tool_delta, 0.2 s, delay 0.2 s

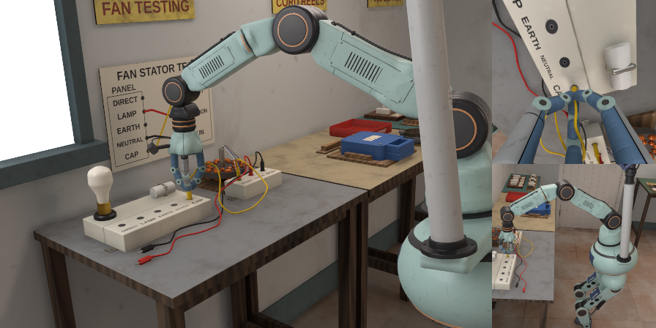R -173 433 1314, -1 100 1, -1 -1 100, 0, tips 0 -6 146, 7 4 147, -8 4 146. Base. Camera 517, -1 28 96, 100 5 0

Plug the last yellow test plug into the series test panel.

R500498519500499500551t500534473i460477458m538479460 B500500500
